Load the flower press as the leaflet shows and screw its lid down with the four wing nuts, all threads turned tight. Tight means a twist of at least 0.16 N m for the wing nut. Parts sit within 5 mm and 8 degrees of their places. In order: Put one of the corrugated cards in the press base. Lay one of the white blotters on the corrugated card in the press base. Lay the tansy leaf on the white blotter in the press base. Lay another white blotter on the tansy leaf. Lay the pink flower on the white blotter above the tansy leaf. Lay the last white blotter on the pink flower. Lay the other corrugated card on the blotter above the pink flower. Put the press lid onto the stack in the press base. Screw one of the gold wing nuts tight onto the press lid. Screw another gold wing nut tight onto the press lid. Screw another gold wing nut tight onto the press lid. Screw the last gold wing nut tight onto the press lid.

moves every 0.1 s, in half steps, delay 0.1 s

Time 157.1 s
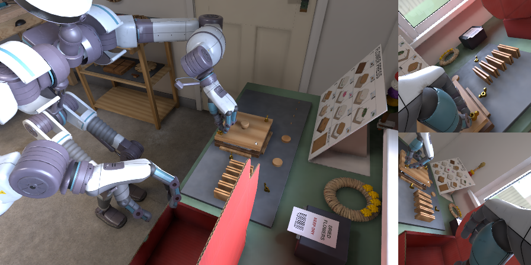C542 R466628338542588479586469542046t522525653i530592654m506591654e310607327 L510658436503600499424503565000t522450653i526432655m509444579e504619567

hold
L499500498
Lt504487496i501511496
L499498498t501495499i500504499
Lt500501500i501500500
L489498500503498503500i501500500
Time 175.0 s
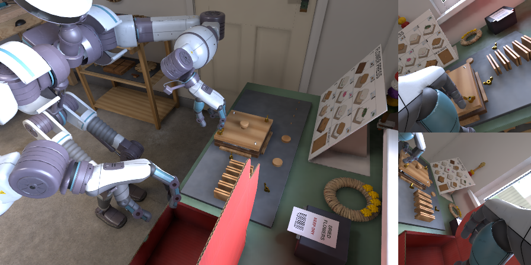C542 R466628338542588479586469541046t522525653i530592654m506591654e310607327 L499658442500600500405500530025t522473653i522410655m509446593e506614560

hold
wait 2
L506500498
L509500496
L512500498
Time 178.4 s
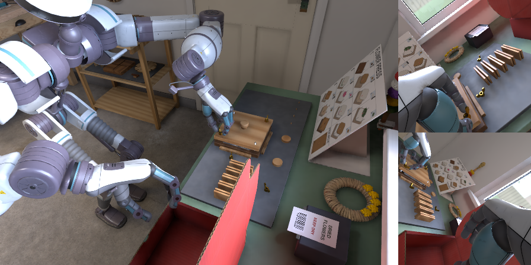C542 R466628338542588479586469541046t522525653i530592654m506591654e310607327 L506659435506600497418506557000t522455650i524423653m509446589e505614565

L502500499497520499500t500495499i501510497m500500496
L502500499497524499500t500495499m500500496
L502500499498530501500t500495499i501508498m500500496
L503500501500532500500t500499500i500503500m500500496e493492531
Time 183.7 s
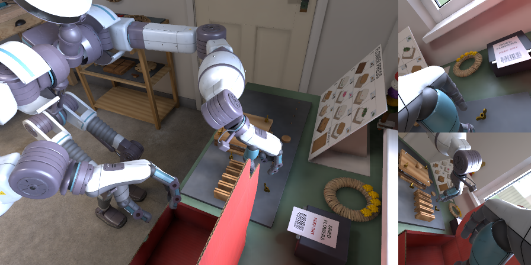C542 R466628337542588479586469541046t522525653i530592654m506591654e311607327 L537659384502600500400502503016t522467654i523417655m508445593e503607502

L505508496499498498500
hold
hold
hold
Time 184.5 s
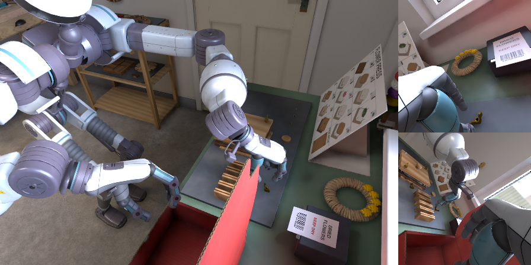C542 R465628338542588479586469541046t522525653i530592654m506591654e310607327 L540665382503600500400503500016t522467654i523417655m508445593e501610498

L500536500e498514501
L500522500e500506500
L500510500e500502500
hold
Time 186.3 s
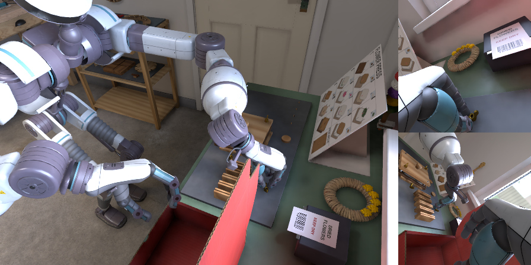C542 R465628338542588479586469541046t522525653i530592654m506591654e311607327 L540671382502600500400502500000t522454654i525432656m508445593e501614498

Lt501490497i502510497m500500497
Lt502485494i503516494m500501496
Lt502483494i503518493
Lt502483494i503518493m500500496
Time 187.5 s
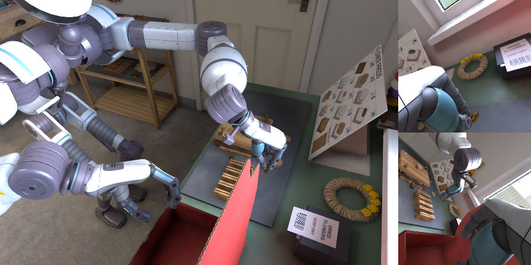C542 R465628337542588479585469541046t522525653i530592654m506591654e310607327 L540654391504600499400504507000t521451653i526434655m508446581e504605506

L496502645500530500500t504483494m500499498e521506676
L496502624500526500500e508506654
L494506590500520500500e500506611
L494508552e497504565
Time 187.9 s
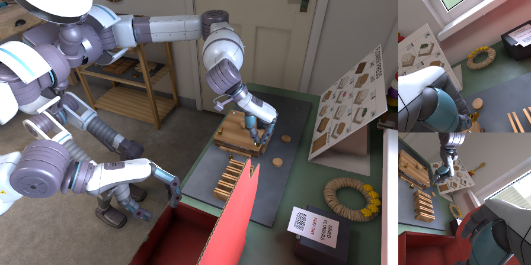C542 R466627338542588479585469542046t522525653i530592654m506591654e311607327 L539654417506600497403506525000t521451653i526434655m508445579e508606538

L498510522501504502500
hold
L500502500
hold
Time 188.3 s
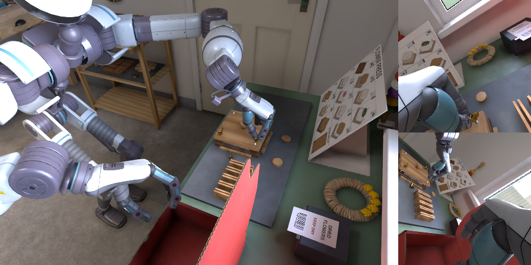C542 R465628337542588479586469541046t522525653i530592654m506591654e310607327 L538655422505600497404506528000t521451653i526434655m508445579e508606547

hold
hold
L498502501499494498500
L496502501497488497500
L496506501497490499500
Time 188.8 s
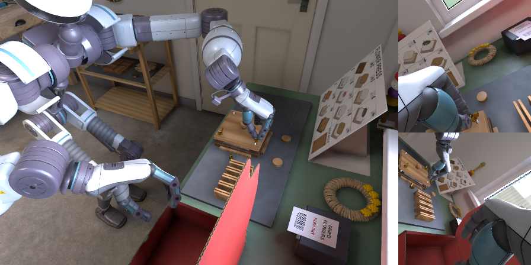C542 R466628338542588479586469541046t522525653i530592654m506591654e310607327 L538655422506600497404506526000t521451653i526434655m508445579e508607546

L498508501500494500500
L501510502
L500508500
L500508500
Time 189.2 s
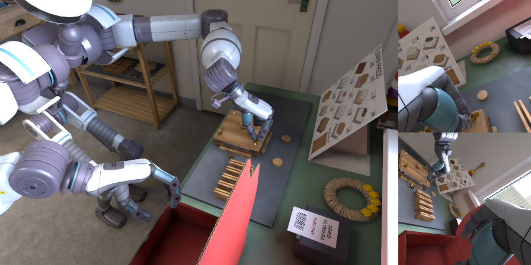C542 R465628338542588479586469541046t522525653i530592654m506591654e310607327 L538657422506600497403507522000t521451653i526434655m508445579e508608545

L500506500500504500500t505483494m500499500
L502506499500516500500
L504502499500530500500e498498529
L505502496500538500500
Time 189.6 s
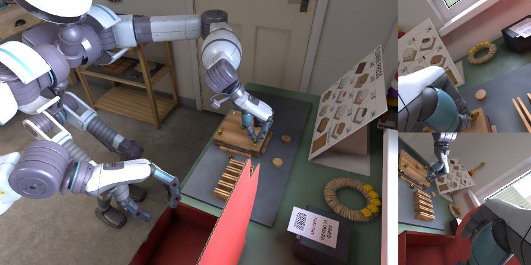C542 R465628338542588479585469542046t522525653i530592654m506591654e310607327 L538658422506600497404507528000t522451653i526434655m508444579e508608547

L505502496498540501500
L505502496498540501500
L502500495498538501500e496500529
L503500497498526501500
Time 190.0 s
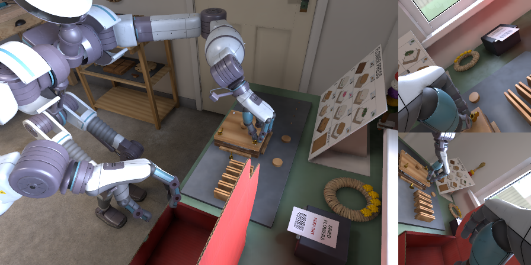C542 R465628338542588479585469542046t522525653i530592654m506591654e311607327 L539658422505600495416507553000t522452653i526435655m508444579e507609553

L501500497
hold
hold
Lt503491497i501509497
L497498497t501500500i500501500
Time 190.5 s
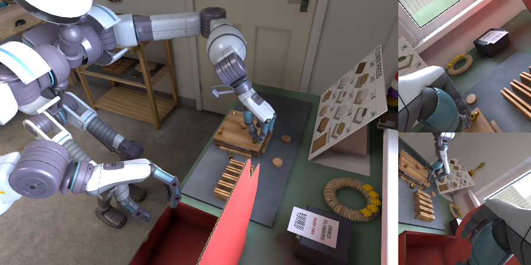C542 R465628338542588479586469542046t522525653i530592654m506591654e311607327 L539658421505600494420507560000t522452653i526435655m508444579e507608556

L488496496507500506500t500501500i500499500
L474496495512500510500
L464496490t500501500i500501499
L456500487t500502500i500504498
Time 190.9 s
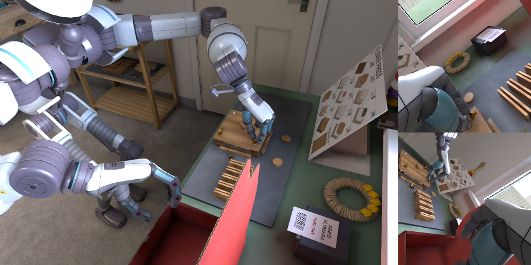C542 R466628338542588479586469541046t522525653i530592654m506591654e311607327 L536657421501600499420501560000t522453653i525427657m508444579e507607554

L458504491t500505500i500502498m500500501
L463506497501498502500t500508500i500496498m500501506
L471504507501496502500t500511500i499492497m500501505e500494504
L475502514t500512500i498488497m500501509
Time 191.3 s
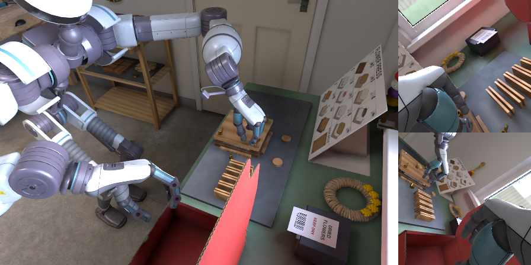C542 R465628337542588479586469541046t522525653i530592654m506591654e310607327 L529657419500600499420501560004t521458653i525424655m508445582e508607551

L484500519500496500500t500512500i497486497m500499505
L490500523t500510500i497486498m500498505
L500500528t500506500i497489499m500500505
L509498529501496502500
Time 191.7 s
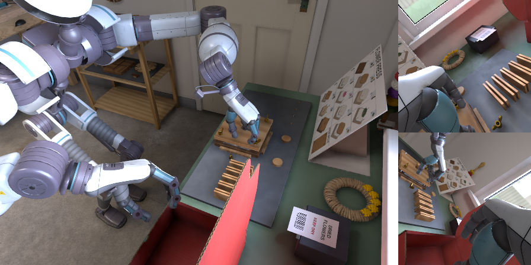C542 R465628337542588479586469541046t522525653i530592654m506591654e310607327 L525657423500600499419501558025t521472653i522409652m508444589e507607554

L518500525i498496501
L524500523500496500500i498498502
L531500518502496499500i498500502
L533502513502494499500i498502502
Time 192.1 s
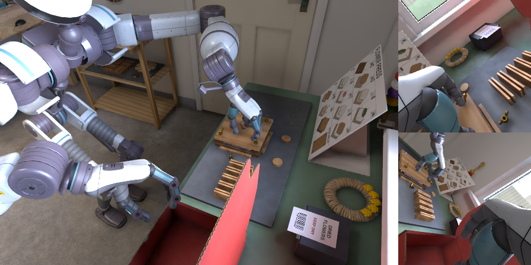C542 R465628337542588479586469541046t522525653i530592654m506591654e310607327 L528657427500600499418500557028t521474653i522406653m508445593e507607558

L532504500e501494491
L529504491500496500500i498499501
L520502479500496500500
L512502474500496500500
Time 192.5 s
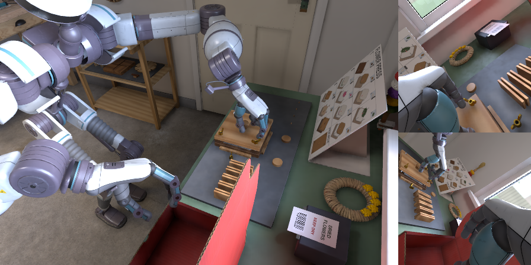C542 R466628338542588479586469542046t522525653i530592654m506591654e311607327 L534657428500600500416500555026t521474653i522409655m509445593e506606558

L502500471500496500500i499500500
L495500470
L487500471500498500500i499501500
L480500476500498500500
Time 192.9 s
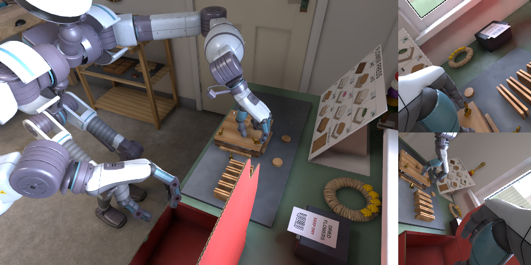C542 R466628338542588479586469541046t522525653i530592654m506591654e311607327 L534657422500600500415500553026t521474653i522409655m509445593e507607553

L473500480500498500500
L470500488500498500500i499503499e502494489
L470500499500498500500
L473500508500498500500i499505499
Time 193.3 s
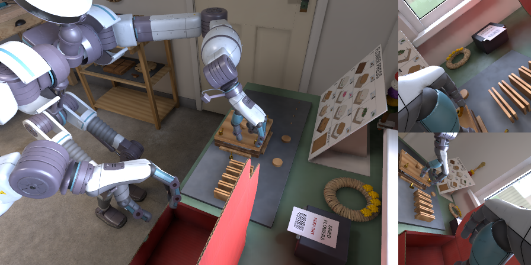C542 R466628338542588479586469541046t522525653i530592654m506591654e310607327 L529657419500600500414500551027t521474653i522408655m509445593e508607548

L478498515500498500500
L486500520500498500500i500505499
L495500526500498500500i500505499
L503500529500496500500
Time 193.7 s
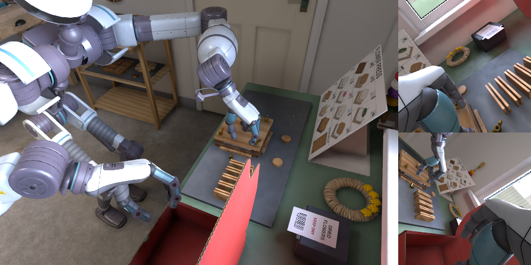C542 R465628337542588479586469541046t522525653i530592654m506591654e310607327 L525657422500600499413500550026t521474653i522410655m509445593e508606550

L511500528
L518500525
L525500520500496500500i499501500e498494516
L528502513
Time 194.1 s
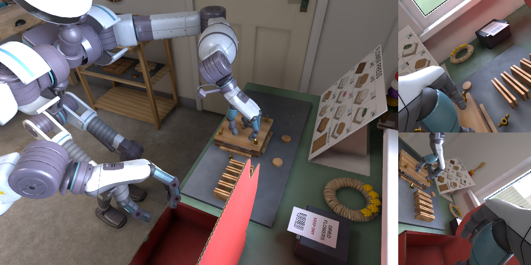C542 R465628338542588479585469541046t522525653i530592654m506591654e310607327 L527657427500600499413500549024t521474653i523414654m509445593e507607555

L529502504500496500500i498498501
L528502494503496501500i498496501
L522502485i498495501
L517502476500496500500i498494501
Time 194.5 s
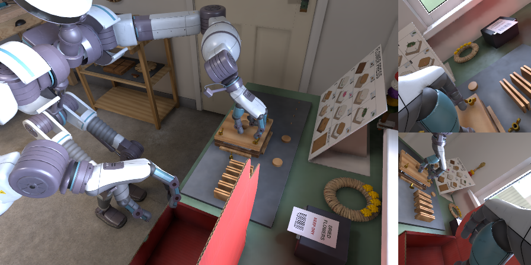C542 R465628338542588479586469542046t522525653i530592654m506591654e311607327 L532657427500600500411500546023t521474653i523415654m509445593e507606556

L509502473i498494501
L502502471i498494500
L498500479
Li499497500
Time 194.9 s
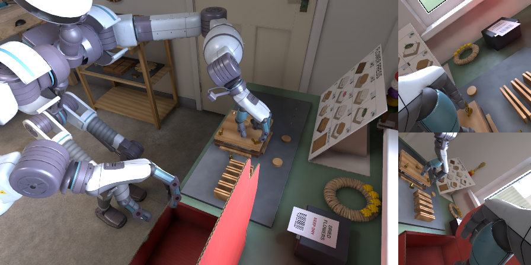C542 R466628338542588479586469542046t522525653i530592654m506591654e311607327 L534657422500600500411500545026t521473653i522410655m509445593e508607551

hold
L498500501500500500500i499500500
hold
L495500493500498500500i499502499
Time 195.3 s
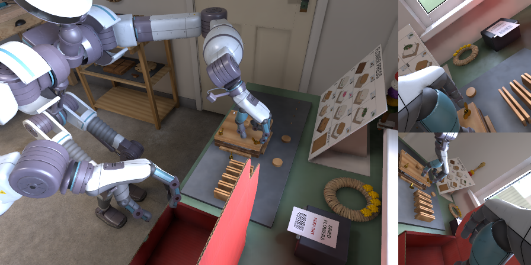C542 R465628338542588479586469542046t522525653i530592654m506591654e311607327 L534657422500600500411500545027t521474653i521407655m509445593e508607550

L487500483e501494480
L479500478i499503499e501494476
L473500480500500500500e502494482
L470502490500498500500i500504499
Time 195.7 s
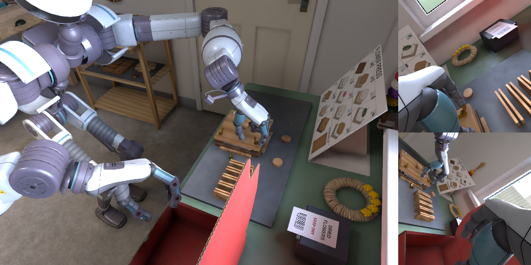C542 R466628338542588479586469541046t522525653i530592654m506591654e310607327 L531657419500600500410500544027t521474653i522408655m509445593e508606547

L471500498i500505499
L475498507500498500500
L479498517i500505500
L488500524500498500500i500505500
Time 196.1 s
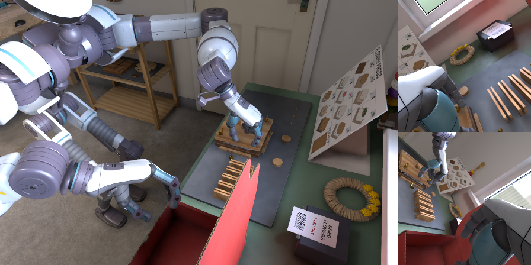C542 R465628337542588479586469541046t522525653i530592654m506591654e310607327 L526657419500600500410500543026t521474653i522409654m509445593e508606546

L496500527i500505500
L504502528501498502500
L513500529501496502500
L520502524i499501500
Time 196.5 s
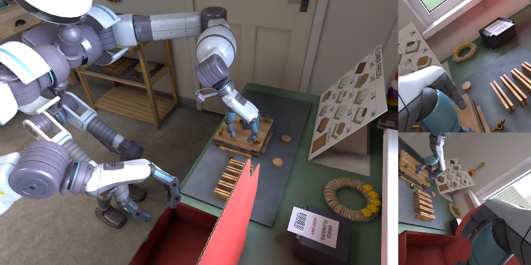C542 R465628338542588479586469541046t522525653i530592654m506591654e310607327 L526657424500600499409500542024t521474653i522414654m509445593e508607551

L524500519i499499500
L528502511500498500500i499497500e498494507
L530502499500496500500i498496500
L526502490i498494501
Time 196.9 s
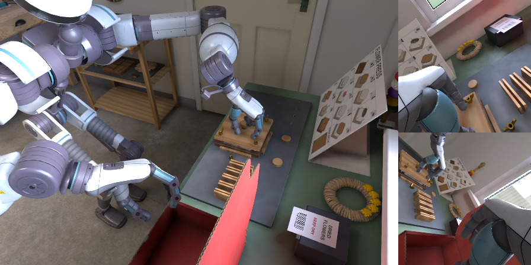C542 R465628338542588479585469542046t522525653i530592654m506591654e310607327 L530657427500600499408500540023t521474653i523416654m509445593e507607554

L521504481i498493501
L514502475502498499500i498493501
L506502470500496500500i498493500
L494500468
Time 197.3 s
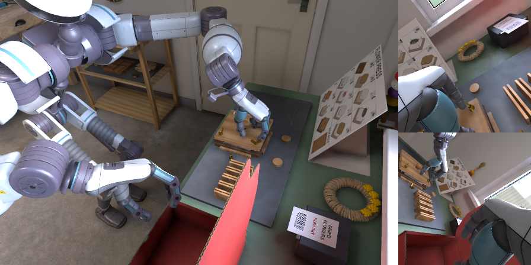C542 R466628338542588479586469542046t522525653i530592654m506591654e311607327 L534658424500600500408500539025t521473653i522411655m509445593e508606551

L487500471
L479500474499500498500i499499500e502494471
L473500480499498498500
L470498488500498500500i500503500
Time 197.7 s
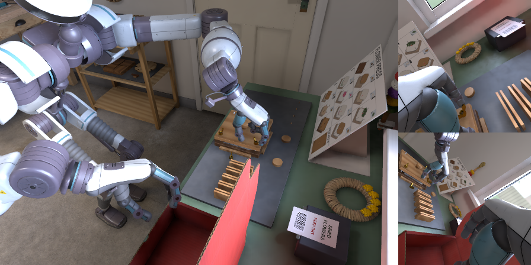C542 R466628338542588479586469541046t522525653i530592654m506591654e311607327 L531658419500600499407500537028t521473653i521406655m509445593e508607545

L469498497i500504500
L472500506500498500500i500506499
L479500517i500507499
L486500525i500508499
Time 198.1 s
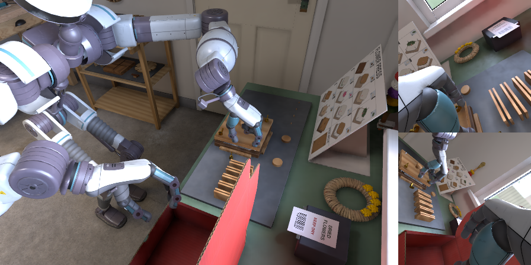C542 R466628337542588479586469541046t522525653i530592654m506591654e310607327 L526658418500600499406500535028t521474653i521406655m509445593e508606544

L496500529500498500500i500507499
L505500530i500506499
L513500527501496502500i500504500e499494524
L519500523
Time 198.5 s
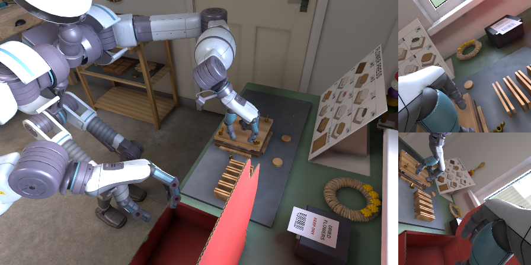C542 R465628337542588479586469541046t522525653i530592654m506591654e310607327 L525658424500600499406501535024t521474653i522414654m509445593e508607548

L526500518
L528502511502498499500i499498500
L529502502500496500500i499496500
L526502490500496500500i498494501
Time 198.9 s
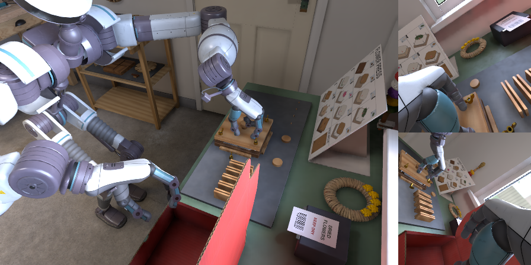C542 R465628338542588479585469542046t522525653i530592654m506591654e310607327 L530658427500600500406500533022t521474653i523417654m509445593e508606552

L523502481i498493501
L513502473500498500500i498492501
L506502470
L499500475500498500500i498494500
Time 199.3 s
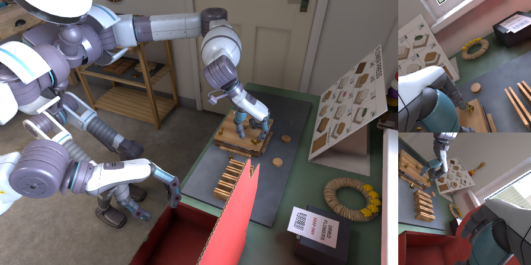C542 R466628338542588479586469542046t522525653i530592654m506591654e311607327 L533658423499600499405500531025t521473653i522412655m509445593e508607548

L499500485i499496500e501492485
Li499498500
Li499501500
Li500502500
